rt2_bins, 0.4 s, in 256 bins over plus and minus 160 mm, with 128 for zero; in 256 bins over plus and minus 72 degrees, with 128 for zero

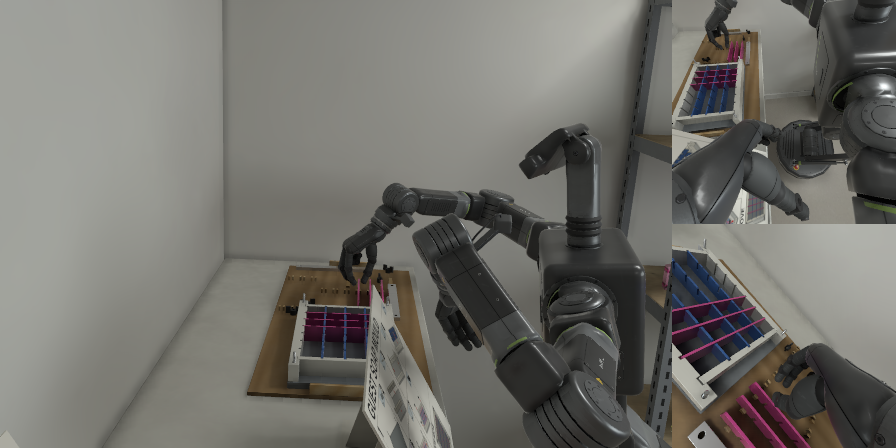R 522 -235 99, 0 0 -100, 87 50 0, 12, tips 15 33 125, 24 60 125, 6 60 125, -10 40 66, -21 39 59. L 187 278 202, -58 4 -81, -36 89 30, 96, tips 15 12 123, 21 -106 124, 4 -106 125, -13 -107 122, -28 -104 102. Base. Camera 196 1338 659, 23 -94 -25, -97 -25 4

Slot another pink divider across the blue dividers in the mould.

0 133 101 114 127 129 103 222 128 128 128 128 128 128 128 128 128 128 128 128 128 128 128 128 128 128 128 128 128 0 128 128 128 128 128 128 128 128 128 128 128 128 128 128 128 128 128 128
